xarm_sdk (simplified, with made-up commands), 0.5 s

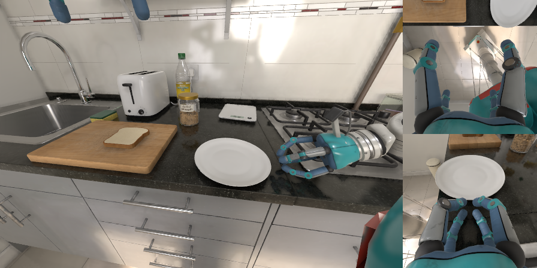R 240 -380 34, 69 56 -46, 19 -75 -63, 20, tips 0 -17 123, 16 0 123, 0 16 123, -16 0 123. L 351 -49 305, 0 0 -100, 0 -100 0, 126, tips 0 73 123, 73 0 123, 0 -73 123, -73 0 123. Camera 148 -55 256, 70 -52 -48, -60 -80 0
right.set_servo_cartesian([239.9, -379.7, 33.6, -126.1, -38.8, -26.3])
right.set_gripper_position(133)
right.move_thumb(0.0, -16.8, 123.2)
right.move_index(16.3, 0.0, 123.1)
right.move_middle(0.0, 16.3, 123.1)
right.move_ring(-16.3, 0.0, 123.1)
left.set_servo_cartesian([350.7, -49.4, 304.7, -180.0, 0.1, 0.0])
left.set_gripper_position(850)
left.move_thumb(0.0, 72.7, 123.1)
left.move_index(72.8, 0.0, 123.1)
left.move_middle(0.0, -72.8, 123.1)
left.move_ring(-72.8, 0.0, 123.1)

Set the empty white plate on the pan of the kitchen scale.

right.set_servo_cartesian([274.8, -349.4, 23.5, -126.1, -38.8, -26.3])
right.set_gripper_position(135)
right.move_index(17.1, 0.0, 122.9)
right.move_middle(0.0, 17.1, 122.9)
right.move_ring(-17.1, 0.0, 122.9)
left.set_servo_cartesian([351.2, -49.3, 304.5, -180.0, 0.0, 0.0])
